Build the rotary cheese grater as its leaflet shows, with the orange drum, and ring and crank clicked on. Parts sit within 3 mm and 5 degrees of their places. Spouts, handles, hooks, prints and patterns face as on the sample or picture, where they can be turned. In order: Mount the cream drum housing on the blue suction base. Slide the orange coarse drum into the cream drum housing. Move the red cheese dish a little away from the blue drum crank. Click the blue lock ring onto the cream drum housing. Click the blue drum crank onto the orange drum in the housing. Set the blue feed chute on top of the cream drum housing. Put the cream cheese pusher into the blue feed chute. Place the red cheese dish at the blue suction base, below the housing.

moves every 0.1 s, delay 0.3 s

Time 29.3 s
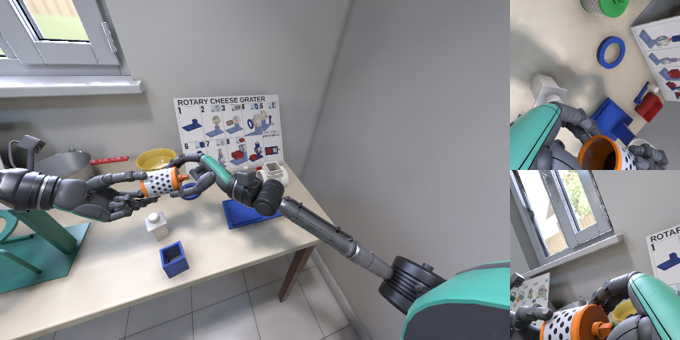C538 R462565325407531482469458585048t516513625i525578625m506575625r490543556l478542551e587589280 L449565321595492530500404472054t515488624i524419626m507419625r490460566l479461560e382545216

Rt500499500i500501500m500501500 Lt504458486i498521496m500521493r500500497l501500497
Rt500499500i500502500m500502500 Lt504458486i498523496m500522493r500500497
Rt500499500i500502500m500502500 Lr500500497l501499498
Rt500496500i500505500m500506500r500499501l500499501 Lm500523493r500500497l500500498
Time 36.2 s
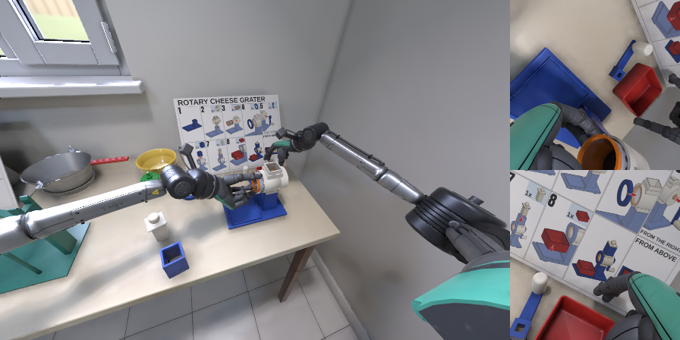C538 R527597386475596491466500594096t515489623i524604625m507605625r490540566l478539560e598559299 L510581345594499535509404472050t515485625i524420626m506420625r490458556l478458551e408550261

Lt500509500i500492500m500491500r500500503l500501503
Lt500508500m500490500r500501504
Lt500505500i500497500m500494500r501503505l501502506
Li500502500m500501500r500501505
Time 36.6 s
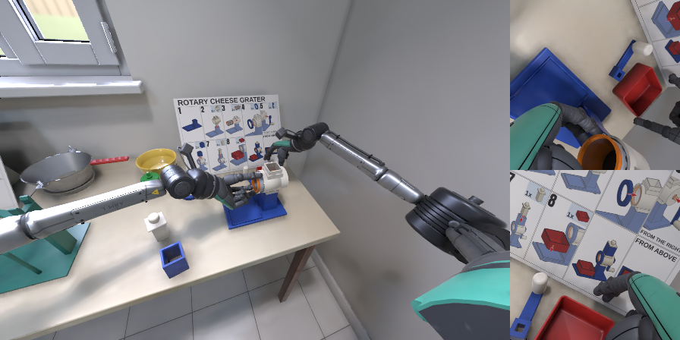C538 R527597386475596491466500594096t515489623i524604625m507605625r490540566l478539560e598559299 L510581345594499535509404472056t515488625i524416626m506417625r490458556l478458551e408550261

Lt500499500m500504500r500500504l500500503
Lr500499503l500500502
Lr500500502l500500502
Lr500500502
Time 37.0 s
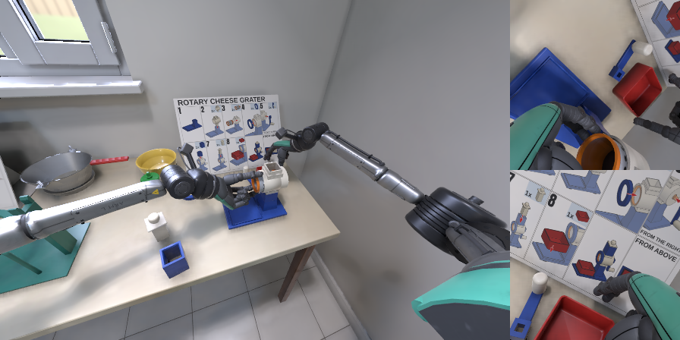C538 R527597386475596491466500594096t515489623i524604625m507605625r490540566l478539560e598559299 L510581345594499535509404472068t515495625i524412626m506411625r490460563l479461557e409550261

L498500499
L496500499
L493500498
L490500497
L489500496
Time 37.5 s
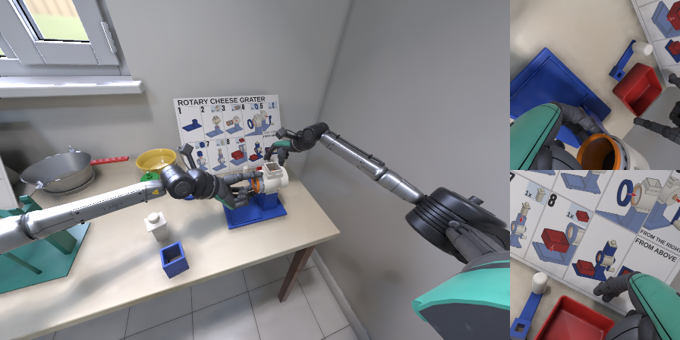C538 R527597386475596491466500594096t515489623i524604625m507605625r490540566l478539560e598559299 L510581345594499535509404472066t515494625i524413626m506413625r490460566l478460559e408550261

L491499497
L495499498
hold
L500500500
